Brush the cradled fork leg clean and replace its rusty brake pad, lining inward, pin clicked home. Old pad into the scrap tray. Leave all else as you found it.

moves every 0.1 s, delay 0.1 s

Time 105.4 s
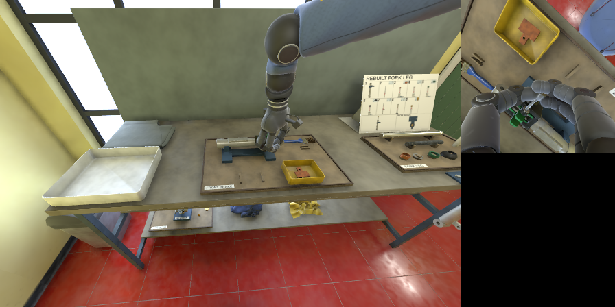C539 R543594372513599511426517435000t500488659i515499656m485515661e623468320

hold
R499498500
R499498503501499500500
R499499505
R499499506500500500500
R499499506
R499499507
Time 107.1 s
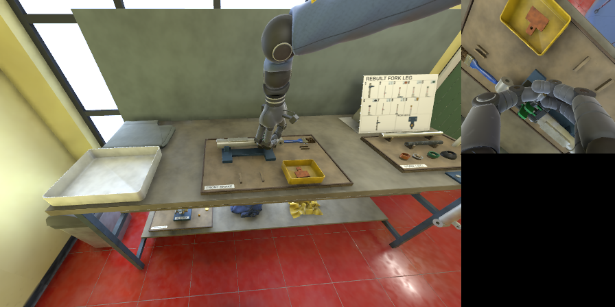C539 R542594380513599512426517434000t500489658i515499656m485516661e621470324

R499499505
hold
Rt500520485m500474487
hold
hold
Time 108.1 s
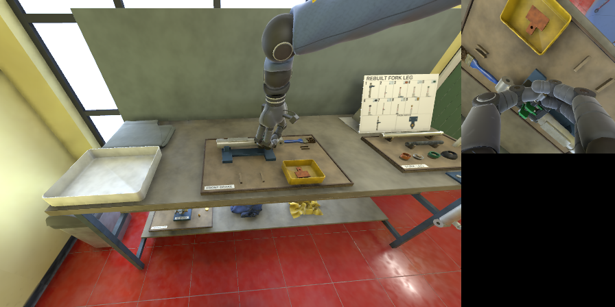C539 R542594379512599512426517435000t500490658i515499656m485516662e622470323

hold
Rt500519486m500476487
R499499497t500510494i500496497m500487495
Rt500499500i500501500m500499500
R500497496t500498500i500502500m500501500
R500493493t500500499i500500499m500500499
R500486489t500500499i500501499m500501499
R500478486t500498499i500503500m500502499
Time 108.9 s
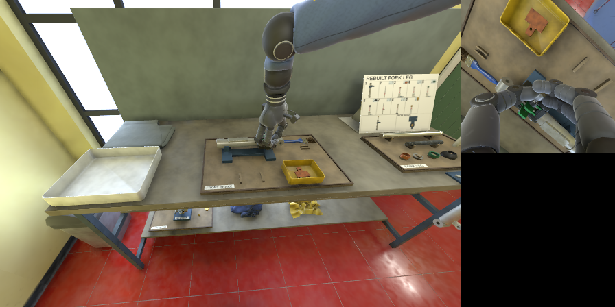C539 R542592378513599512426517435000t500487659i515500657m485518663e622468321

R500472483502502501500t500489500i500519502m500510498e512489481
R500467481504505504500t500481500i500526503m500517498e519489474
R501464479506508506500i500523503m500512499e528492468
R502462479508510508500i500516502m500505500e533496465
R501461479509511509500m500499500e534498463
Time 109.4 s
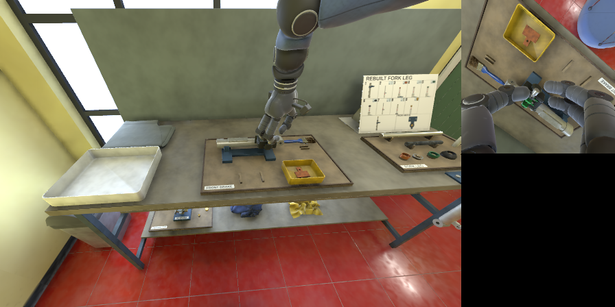C539 R543576369507598519420517443036t500470658i515525659m485532661e633463306

R501461479509511509500t500499501e532498463
R500469483507508507500e525500471
R500478488504505505500e517501480
R499489494502503503500e510503490
R499496498t500500499
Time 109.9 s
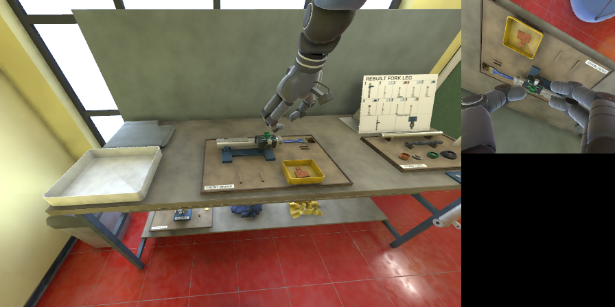C539 R543560361498595531410512458040t500468659i515530660m485531661e643462293

hold
hold
hold
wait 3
R498498498
hold
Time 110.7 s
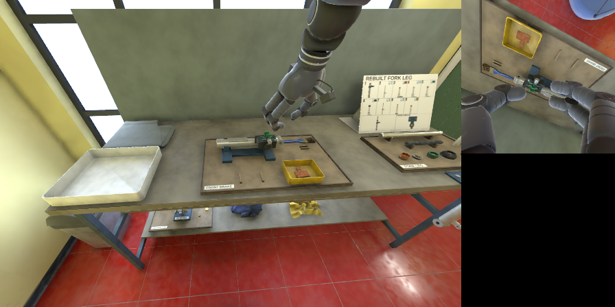C539 R543560361498595531410512458040t500468658i515530660m485531661e644462292

hold
hold
hold
hold
R499499499
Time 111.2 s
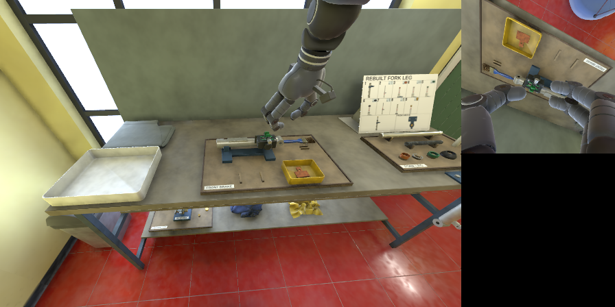C539 R543560361498595531410512458040t500468658i515530660m485531661e644462292

hold
hold
hold
hold
hold
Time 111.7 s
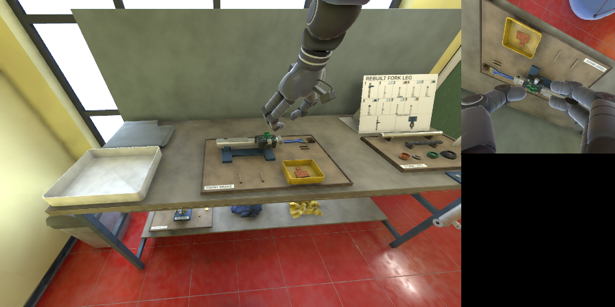C539 R543560361498595531410512458040t500468658i515530660m485531661e644462292

done
